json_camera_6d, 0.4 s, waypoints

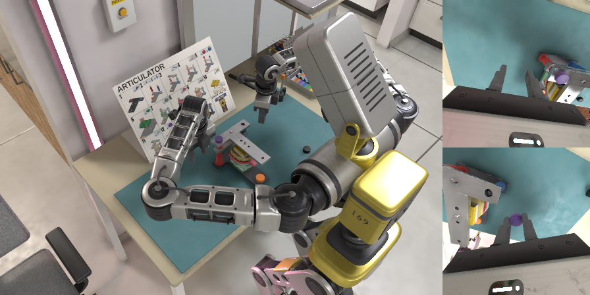R 141 -106 1361, 1 64 77, 26 -74 62, 24. L -73 24 1260, 0 64 77, 75 -51 42, 40. Base. Camera 1138, -1 -64 -77
{"right": {"position": [0.141, -0.106, 1.361], "rotation": [-0.965, -0.194, 0.174, 0.261, -0.744, 0.615], "gripper": 0.024}, "left": {"position": [-0.073, 0.024, 1.260], "rotation": [-0.664, -0.573, 0.480, 0.747, -0.513, 0.422], "gripper": 0.040}, "base": [0.000, 0.000, 0.000]}

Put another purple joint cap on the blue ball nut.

{"right": {"position": [0.094, -0.112, 1.331], "rotation": [-1.000, 0.025, -0.014, -0.028, -0.770, 0.637], "gripper": 0.000}, "left": {"position": [-0.073, 0.024, 1.260], "rotation": [-0.665, -0.572, 0.481, 0.747, -0.514, 0.422], "gripper": 0.040}, "base": [0.000, 0.000, 0.000]}
